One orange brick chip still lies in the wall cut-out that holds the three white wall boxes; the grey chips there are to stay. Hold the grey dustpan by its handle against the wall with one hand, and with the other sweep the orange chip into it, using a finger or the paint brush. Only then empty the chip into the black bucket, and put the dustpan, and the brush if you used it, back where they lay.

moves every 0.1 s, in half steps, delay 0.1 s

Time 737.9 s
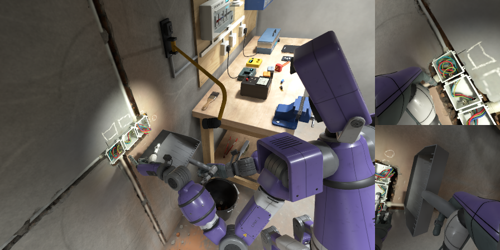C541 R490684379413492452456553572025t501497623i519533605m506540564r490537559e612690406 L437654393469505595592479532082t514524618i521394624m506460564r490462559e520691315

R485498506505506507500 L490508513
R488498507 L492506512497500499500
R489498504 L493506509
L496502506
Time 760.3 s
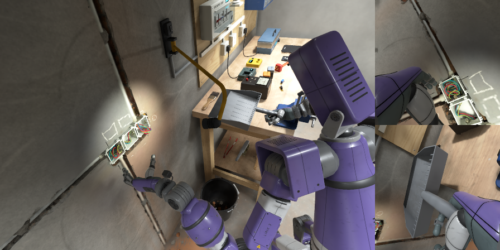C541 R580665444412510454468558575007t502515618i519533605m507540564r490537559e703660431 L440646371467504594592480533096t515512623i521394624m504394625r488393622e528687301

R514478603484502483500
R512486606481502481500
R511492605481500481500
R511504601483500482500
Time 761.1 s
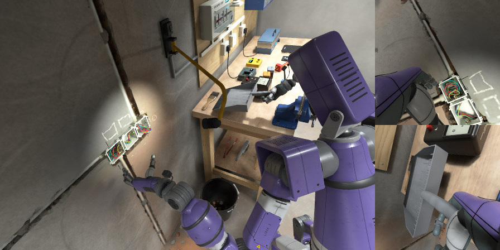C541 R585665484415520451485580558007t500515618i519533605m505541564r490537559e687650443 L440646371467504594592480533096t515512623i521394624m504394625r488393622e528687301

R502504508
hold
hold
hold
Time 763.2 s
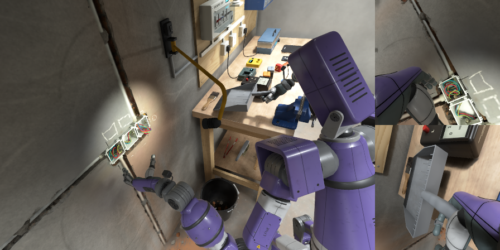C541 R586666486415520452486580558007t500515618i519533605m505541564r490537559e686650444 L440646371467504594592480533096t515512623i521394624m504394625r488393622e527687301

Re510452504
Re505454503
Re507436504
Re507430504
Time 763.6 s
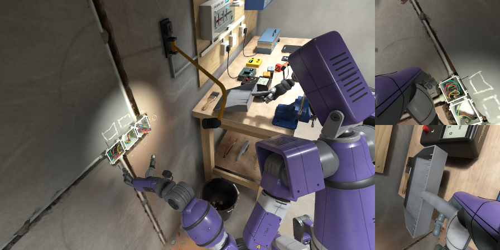C541 R586666486415520452486581558007t500515618i519533605m505541563r490537559e687645444 L440646371467504594592480533096t515512623i521394624m504394625r488393622e528687301

Re507430504
Re507428504
Re507428504
Re507428504
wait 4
R501522503500498493500
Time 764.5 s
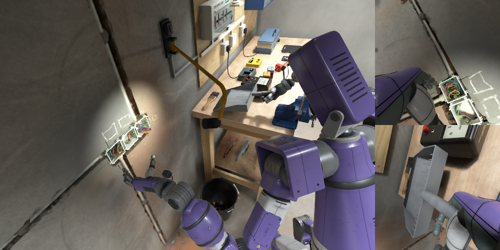C541 R586666486415520452486581558007t500515618i519533605m505541563r490537559e687645444 L440646371467504594592480533096t515512623i521394624m504394625r488393622e528687301

R501546506498498485500
R500562507497498482500
R502562508499498483500
R501554503500498488500m501499501
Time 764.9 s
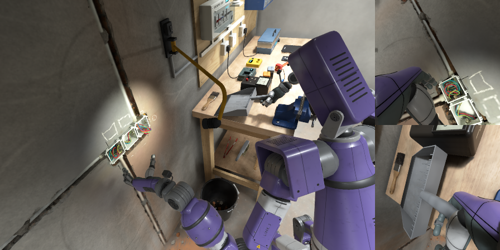C541 R586676487418528450494583555007t500515617i519532605m505541564r490537559e684646445 L440646371467504594592480533096t515512623i521394624m504394625r488393622e528687301

R500544500t500503499i500499499
R500526500t501505497m501499500
Rt501506497m501500499
R500498500501500498500t501505497
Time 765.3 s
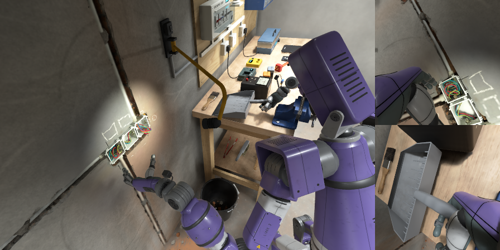C541 R586684487419531449497583555001t500519616i519531604m506540565r490537559e682649446 L440646371467504594592480533096t515512623i521394624m504394625r488393622e528687301

R498498499499500497500m500501498
Rm499502498
R500500500m498502497
hold
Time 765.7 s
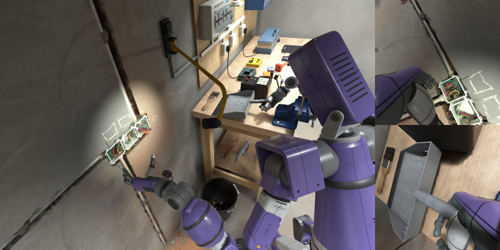C541 R586684487420531449497583555000t501523613i519531604m505541564r490537559e681649446 L440646371467504594592480533096t515512623i521394624m504394625r488393622e528687301

Rt494494504i501506506m500498504r500499506
Rt494498505i501509508m501500507r500500507
Rt495496505i501509508m502500507r500500507
Rt496493503i500510507m501501507r499501507
Rt496489502i500511506m500501507r498501507
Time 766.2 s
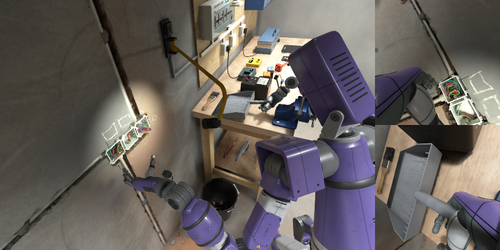C541 R586684487420531449497583555006t495519618i520539611m506540570r490537565e681649446 L440646371467504594592480533096t515512623i521394624m504394625r488393622e528687301

Rt496488501i499511506m499502507r499501507
Rt497489500i498511505m499502507r500502507
Rt498491500i498512505m500503508r500503507
Rt498492500i499512504m500503508r500503507
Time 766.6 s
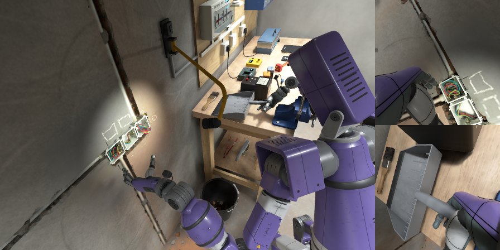C541 R586684487420531449498583555028t490505620i519553619m505542579r489538575e681649446 L440646371467504594592480533096t515512623i521394624m504394625r488393622e528687301

Rt499494499i501512503m500504507r500503507
Rt499494499i503513503m500504508r500504507
Ri504513502m500505507r500504507
Ri505513501m500505507r500505507
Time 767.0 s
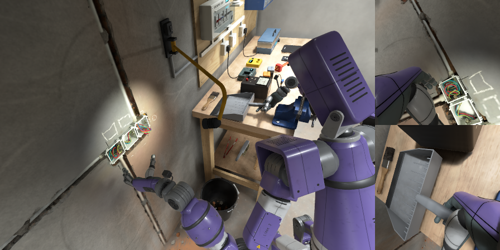C541 R586684487420531449498583555047t489496620i519570624m505546589r489542584e681649446 L440646371467504594592480533096t515512623i521394624m504394625r488393622e528687301

Ri505513500m499506507r500505507
R502500501i502513500m500506507r499506507
R505502508i497513499m500507507r500506506
R508502514i495513498m498507506r500507506
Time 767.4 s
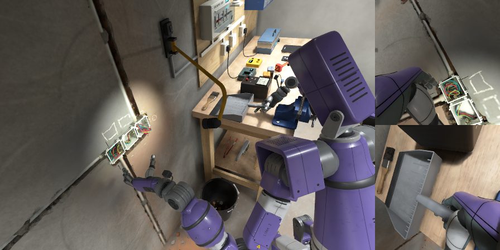C541 R586684487420531449498583555062t488493619i525588625m505554599r489549593e681649446 L440646371467504594592480533096t515512623i521394624m504394625r488393622e528687301

R508504517i494511498m498508506r500507506
R509504515i493505499m498508505r500508506
R507504511i497498501m500509505r500507505
R504502509i502496502m502510505r500505504
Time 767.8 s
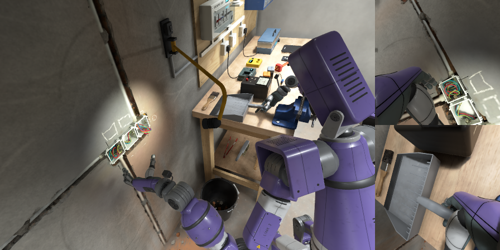C541 R588684490420531449497583555075t488493619i518602623m503564607r488558601e680649446 L440646371467504594592480533096t515512623i521394624m504394625r488393622e528687301

Ri504496502m502510504r500504504
R501500503i504498501m501505504r500503503
Rm500502503r500502503
Rm500501503r500502503
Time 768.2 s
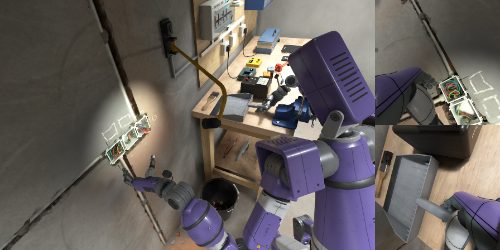C541 R589685492420531449498583555078t488493619i521598625m505575614r488564607e680649446 L440646371467504594592480533096t515512623i521394624m504394625r488393622e528687301

Rm500502503r500502503
Rm500502503r499502503
Rm500502503r499503503
Rm500503503r500503503
Rm500503503r500503503
Rm500503503r500503503
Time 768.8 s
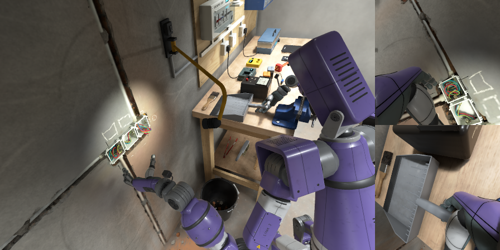C541 R589685492420531449498583555081t488493619i521597626m505580620r488570614e680649446 L440646371467504594592480533096t515512623i521394624m504394625r488393622e528687301

Rm499504502r500503503
Rm499504502r500503502
Rm500504502r500503502
Rm500503502r500503502
Rm500503502r500503502
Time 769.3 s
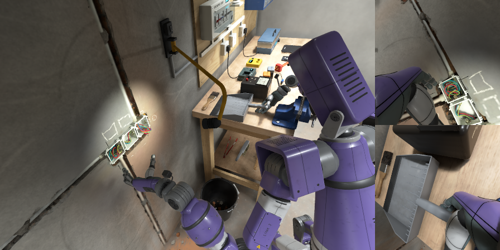C541 R589685492420531449498583555084t488493619i521597626m504586624r488575618e680649446 L440646371467504594592480533096t515512623i521394624m504394625r488393622e528687301

Rr500503502
Rr500503502
Rr500503502
Rr500503502
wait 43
R505498508508500495500
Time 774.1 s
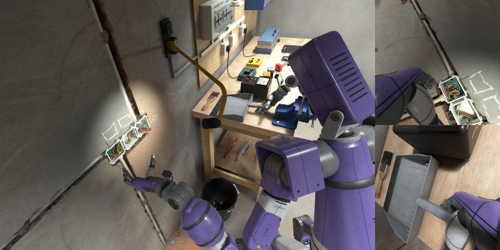C541 R589685492420531449498583555085t488493619i521597626m504588625r488581622e680649446 L440646371467504594592480533096t515512623i521394624m504394625r488393622e528687301

R509498512515500491500
R511498516521500489500e509478501
R512500519522500488500
R511498521523500486500
